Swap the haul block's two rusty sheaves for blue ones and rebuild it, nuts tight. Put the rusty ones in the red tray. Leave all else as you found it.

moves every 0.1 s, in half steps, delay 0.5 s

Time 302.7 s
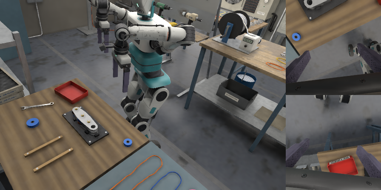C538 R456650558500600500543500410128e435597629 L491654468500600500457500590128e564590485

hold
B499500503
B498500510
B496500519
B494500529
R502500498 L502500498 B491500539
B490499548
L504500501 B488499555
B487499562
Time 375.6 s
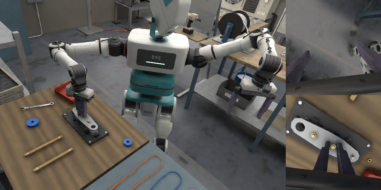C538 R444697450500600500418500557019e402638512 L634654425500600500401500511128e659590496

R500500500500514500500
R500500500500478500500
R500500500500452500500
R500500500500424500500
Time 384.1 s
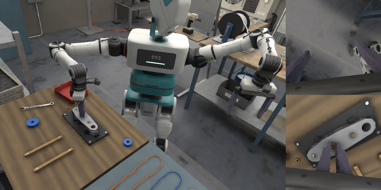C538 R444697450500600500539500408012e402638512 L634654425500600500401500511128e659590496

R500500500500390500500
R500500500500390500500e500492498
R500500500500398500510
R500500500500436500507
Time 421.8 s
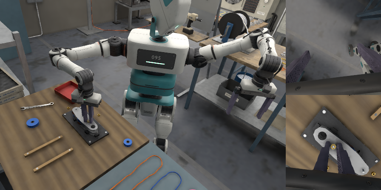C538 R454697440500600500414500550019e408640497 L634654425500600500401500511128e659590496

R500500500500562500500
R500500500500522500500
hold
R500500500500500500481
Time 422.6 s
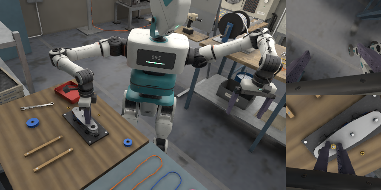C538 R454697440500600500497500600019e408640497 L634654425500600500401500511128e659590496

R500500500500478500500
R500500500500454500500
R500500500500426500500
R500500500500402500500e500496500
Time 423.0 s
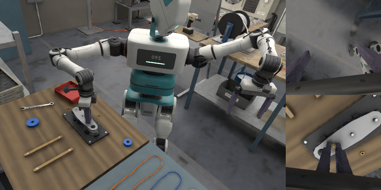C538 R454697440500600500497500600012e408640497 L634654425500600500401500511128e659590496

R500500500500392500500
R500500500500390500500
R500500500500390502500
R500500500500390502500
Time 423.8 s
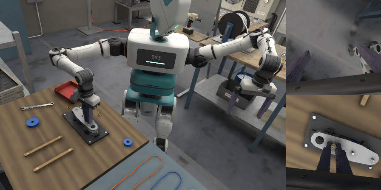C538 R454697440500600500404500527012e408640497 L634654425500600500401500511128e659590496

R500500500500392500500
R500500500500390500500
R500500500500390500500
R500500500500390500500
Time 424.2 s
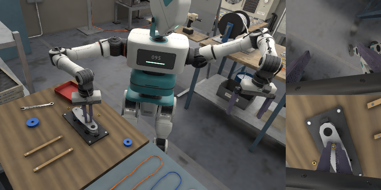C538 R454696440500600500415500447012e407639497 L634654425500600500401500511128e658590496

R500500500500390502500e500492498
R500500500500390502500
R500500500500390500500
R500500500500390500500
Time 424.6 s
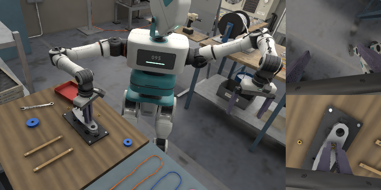C538 R454696440500600500482500402012e407640497 L634654425500600500401500511128e658590496

R500500500500390500500
R500498500500398500500
R500494500500436500500
R500490500
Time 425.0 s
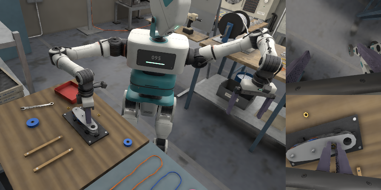C538 R454696440500600500553500415012e407639497 L634654425500600500401500511128e658590496

R500492500
R500496500
hold
hold
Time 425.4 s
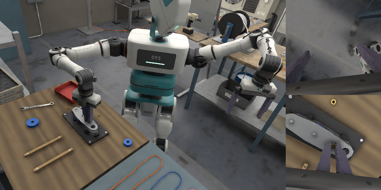C538 R454696440500600500595500469012e407639497 L634654425500600500401500511128e658590496

R500490500
R502482502500502500500
R512482513500516500500
R527488526500530500500
R541500539500538500500
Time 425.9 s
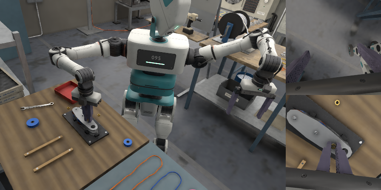C538 R454695440500600500595500469012e407639497 L634654425500600500401500511128e658590496

R550512545502538500500
R546530544502538498500
R541546539500538498500e502512500
R538556535500538498500e500514502
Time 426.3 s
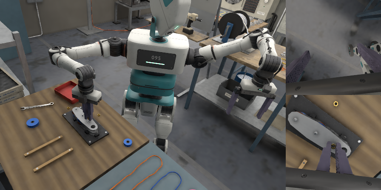C538 R457691442500600500591500458012e407638497 L634654425500600500401500511128e658590496

R533558529500538500500
R522554521500540500500
R512544513500536498500
R505530505500522498500
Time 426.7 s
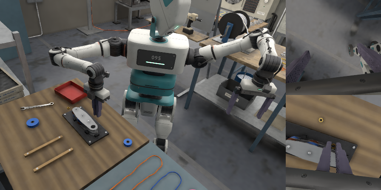C538 R466696451500600500577500436012e408640497 L634654425500600500401500511128e658590496

R502518500
R500510500
R500506500500500500511
hold
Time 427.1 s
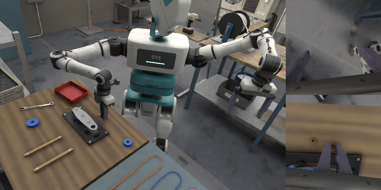C538 R472708456500600500555500417012e409644496 L634654425500600500401500511128e659590496

hold
hold
hold
hold
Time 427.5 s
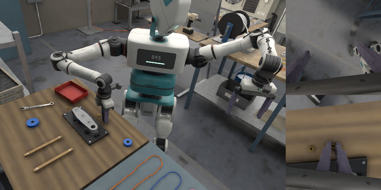C538 R473712457500600500550500413012e409645496 L634654425500600500401500511128e659590496

R498478500
R498460500500508500500
R500470500500546500500
R500490500500586500500
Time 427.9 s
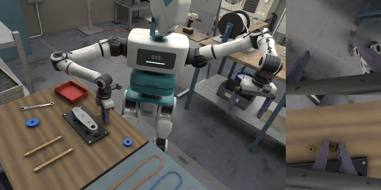C538 R473712457500600500550500413023e409646496 L634654425500600500401500511128e659590496

R502500500500606500500
R500496500500604500500
R495470497500578500500e496484501
R483444492500548500540
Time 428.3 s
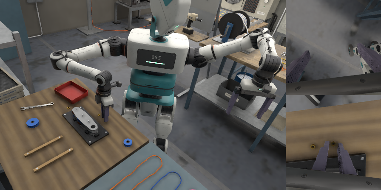C538 R472706457500600500536500407023e409644496 L634654425500600500401500511128e659590496

R463436482500534500540
R444446474500532500540
R426470464500532500540
R417490460500530500540
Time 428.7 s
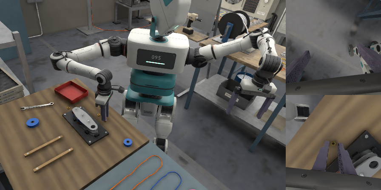C538 R472702456500600500463500407023e408643496 L634654425500600500401500511128e659590496

R427498466500530500540
R446500476500528502540
R472500486500518502522
hold
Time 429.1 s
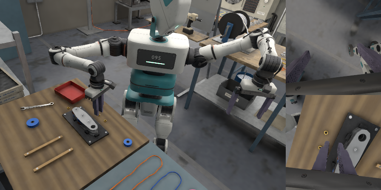C538 R458692450500600500441500419023e406638501 L634654425500600500401500511128e659590496

R500500500
hold
hold
hold
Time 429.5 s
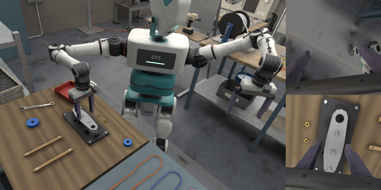C538 R448692446500600500429500430070e404638505 L634654425500600500401500511128e659590496

R500518500
R500534500
R500534500
R500524500500502500460
R500512500500502500460
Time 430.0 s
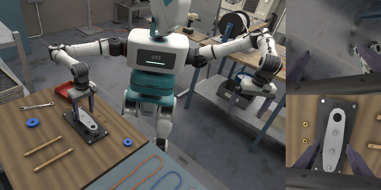C538 R448692446500600500428500430071e404638505 L634654425500600500401500511128e659590496

R500506500500500500460
R500502500500500500460
R500500500500500500490
R500500500500500500490
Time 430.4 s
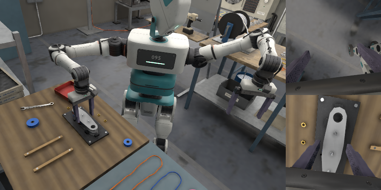C538 R448699446500600500428500430071e404640506 L634654425500600500401500511128e659590496

R500500500500500500490
hold
hold
hold
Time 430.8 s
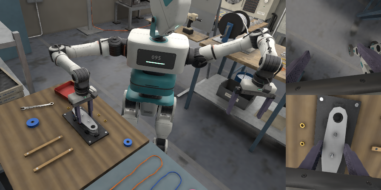C538 R448699446500600500428500431055e404640506 L634654425500600500401500511128e659590496

hold
R500478500
R498458498
R488458481
R473472462
R459488442
R448500428
R443504420e516498464
R443506420e519492459
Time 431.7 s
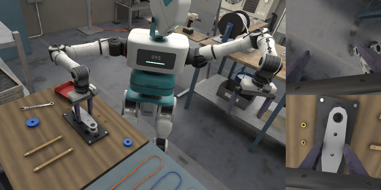C538 R447693444500600500428500431055e405638504 L634654425500600500401500511128e659590496

R444506419e524494456
R443510420e529500451
R445524423
R446536425
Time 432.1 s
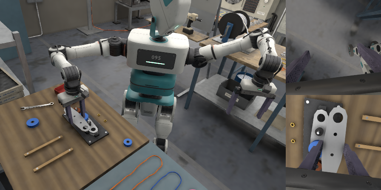C538 R438692432501600501428501431055e408638497 L634654425500600500401500511128e659590496

R448538428
R451540430
R461542445
R473544464
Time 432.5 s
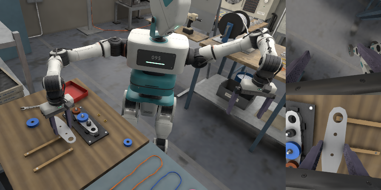C538 R424695413501600501428502431055e414638486 L634654425500600500401500511128e658590496

R486536481
R493522492
R498510498
R500506500500500500513
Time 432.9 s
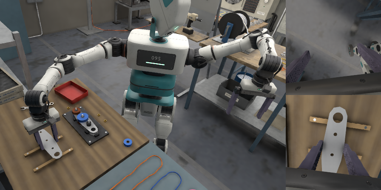C538 R415702400501600501428502431055e426639472 L634654425500600500401500511128e658590496

hold
hold
hold
hold
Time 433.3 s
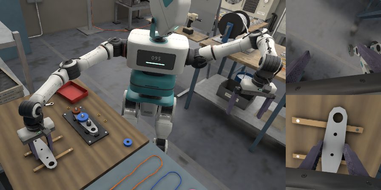C538 R412709396500600500428500431055e430641469 L634654425500600500401500511128e658590496

hold
hold
hold
R500492500
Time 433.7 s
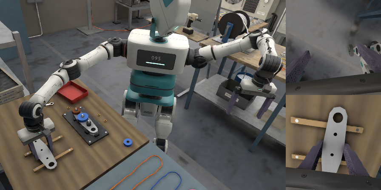C538 R413709396500600500428500431068e430641469 L634654425500600500401500511128e658590496

R502482502
R505468517
R511458537500500500489
R517462563
R525472583
R529478596
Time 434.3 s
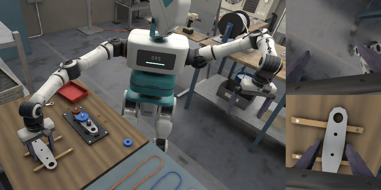C538 R413707397500600500428500431068e429640469 L634654425500600500401500511128e658590496

R530480600
R530478600
R532478601
R532480601
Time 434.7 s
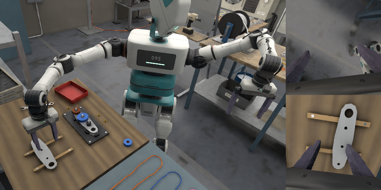C538 R417699411499600499428499431057e415639484 L634654425500600500401500511128e658590496

R530484600
R531490603
R532496601
R527498585
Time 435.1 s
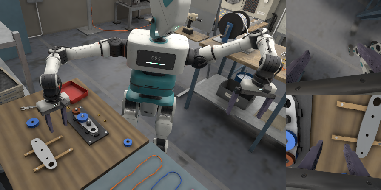C538 R423695431499600499428499431057e405638503 L634654425500600500401500511128e658590496

R519500563
R512500537
hold
hold
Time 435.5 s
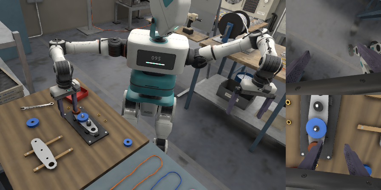C538 R431692455499600499428499431057e401636521 L634654425500600500401500511128e658590496

hold
R500514500500500500500
R500530500
R500536500
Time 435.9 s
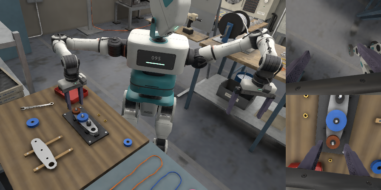C538 R433692462500600500428500431057e400634528 L634654425500600500401500511128e658590496

R500536498
R500530498
R500522500500500500460
R500512500500500500460
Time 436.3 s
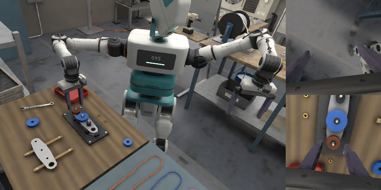C538 R433695462500600500428500431057e400635529 L634654425500600500401500511128e658590496

R500504500500500500460
R500502500500500500460
R500502500500500500490
R500502500500500500490
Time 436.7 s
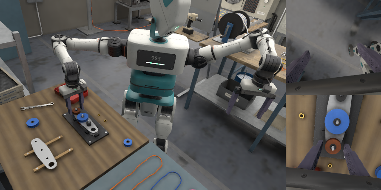C538 R433702462500600500428500431057e400636529 L634654425500600500401500511128e658590496

R500502500500500500490
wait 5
R500486500
R500470500
R500456500
R499452504e499488504
R487462524
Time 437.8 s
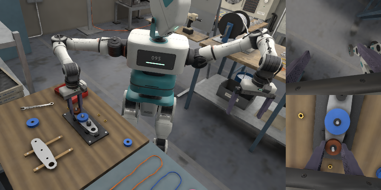C538 R433702462500600500428500431041e400636529 L634654425500600500401500511128e658590496

R474478548
R462498574
R453510588e518474618
R449514595e531474625
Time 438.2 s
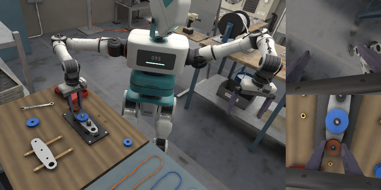C538 R433695462500600500428500431041e400634529 L634654425500600500401500511128e658590496

R449516595e541478617
R449516595e550480611
R449516595e558480602
R449518595e564482595
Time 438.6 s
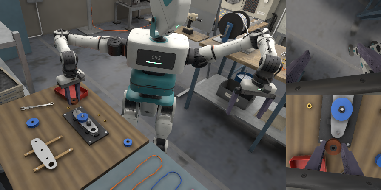C538 R425692476500600500428500431041e402629548 L634654425500600500401500511128e659590496

R450516592e564490583
R459512577
R470508555
R484506529
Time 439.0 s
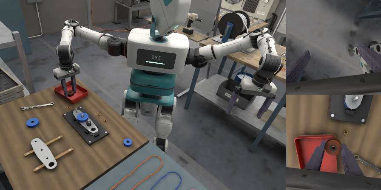C538 R414696498500600500428500431041e414624573 L634654425500600500401500511128e659590496

hold
hold
hold
R500516500
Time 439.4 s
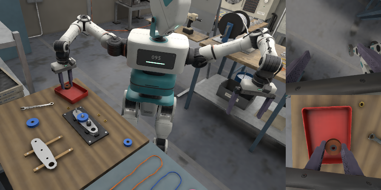C538 R406699513500600500428500431041e425623586 L634654425500600500401500511128e659590496

R500534500
R500542498
R500542500
R500532500e496510499
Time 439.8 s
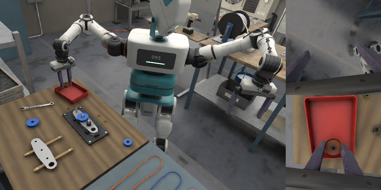C538 R405699516500600500428500431041e426622587 L634654425500600500401500511128e659590496

R500520500498500500513
hold
R500502500
hold
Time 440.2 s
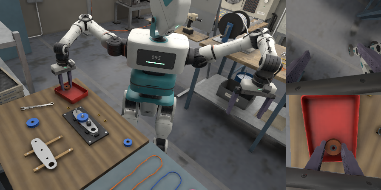C538 R405708516500600501428500431041e425623586 L634654425500600500401500511128e659590496

hold
hold
R500480500
R500460498
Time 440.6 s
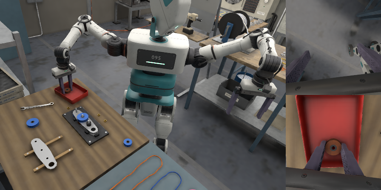C538 R405710516500600500428500431054e424624586 L634654425500600500401500511128e659590496

R506446491
R515440477500500500516
R534454448e467504464
R552476421e443512439
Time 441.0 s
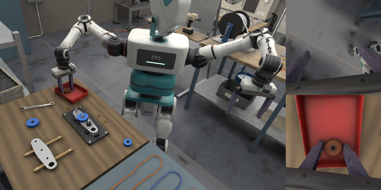C538 R405708515500600500428500431054e425624586 L634654425500600500401500511128e659590496

R559486406
R561486407
R561486407
R559486406
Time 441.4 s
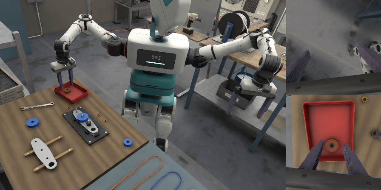C538 R410697507500600500428500431055e422623583 L634654425500600500401500511128e658590496

R559490406
R559494406500500500500
R561498407
R561500407
